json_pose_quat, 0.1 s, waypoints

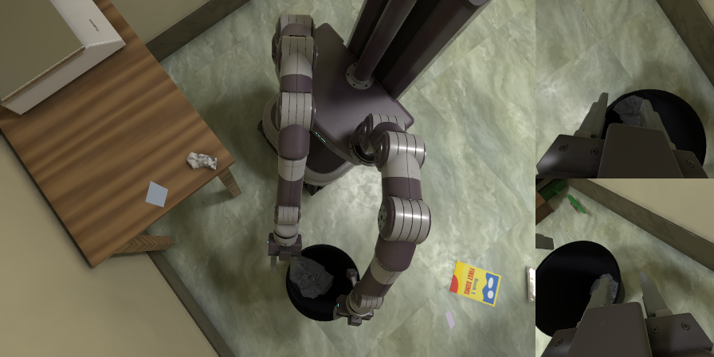R 491 314 396, 46 54 -71, 76 -65 0, 47. L 427 551 362, 30 28 -91, 69 -72 0, 52. Camera 481 224 1477, -11 -14 -98, -79 61 0
{"right": {"position": [0.491, 0.314, 0.396], "rotation": [0.159, -0.839, -0.387, -0.347], "gripper": 0.047}, "left": {"position": [0.427, 0.551, 0.362], "rotation": [0.076, -0.907, -0.366, -0.196], "gripper": 0.052}}

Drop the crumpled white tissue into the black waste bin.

{"right": {"position": [0.490, 0.296, 0.421], "rotation": [0.171, -0.827, -0.397, -0.360]}, "left": {"position": [0.426, 0.577, 0.363], "rotation": [0.099, -0.891, -0.380, -0.229]}}
